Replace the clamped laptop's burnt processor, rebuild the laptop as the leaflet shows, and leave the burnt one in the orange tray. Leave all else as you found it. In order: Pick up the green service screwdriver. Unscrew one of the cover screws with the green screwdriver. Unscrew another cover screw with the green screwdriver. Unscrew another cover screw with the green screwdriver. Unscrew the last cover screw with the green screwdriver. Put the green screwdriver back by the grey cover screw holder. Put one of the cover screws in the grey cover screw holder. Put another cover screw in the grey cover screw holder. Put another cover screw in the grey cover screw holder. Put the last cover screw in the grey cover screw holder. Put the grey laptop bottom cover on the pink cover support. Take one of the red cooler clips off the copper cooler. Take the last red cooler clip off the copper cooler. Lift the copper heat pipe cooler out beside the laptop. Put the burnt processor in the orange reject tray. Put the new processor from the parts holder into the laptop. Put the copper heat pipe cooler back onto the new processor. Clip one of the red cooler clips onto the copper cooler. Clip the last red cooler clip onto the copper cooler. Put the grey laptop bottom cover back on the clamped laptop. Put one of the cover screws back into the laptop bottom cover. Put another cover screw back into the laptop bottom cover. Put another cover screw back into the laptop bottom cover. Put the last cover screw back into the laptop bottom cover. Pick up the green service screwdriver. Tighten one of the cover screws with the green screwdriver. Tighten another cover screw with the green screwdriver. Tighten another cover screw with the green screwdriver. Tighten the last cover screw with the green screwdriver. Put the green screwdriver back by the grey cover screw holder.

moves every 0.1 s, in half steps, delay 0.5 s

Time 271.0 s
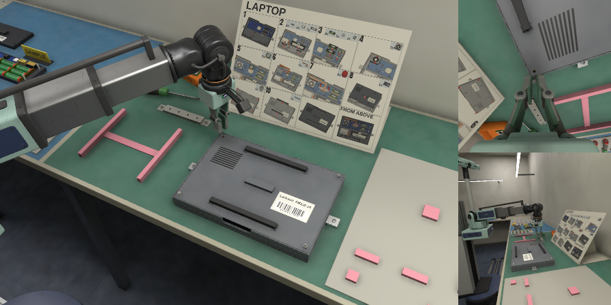C548 R486688443500600500429500430007e463632433

R499510502
R499518502
R499522502
R500520500
R500514500
hold
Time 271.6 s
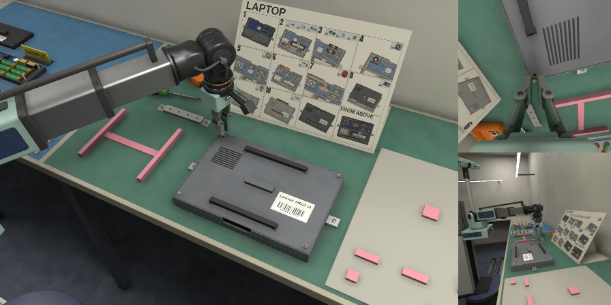C548 R486689442500600500433500426007e464633433

hold
hold
R500500500
hold
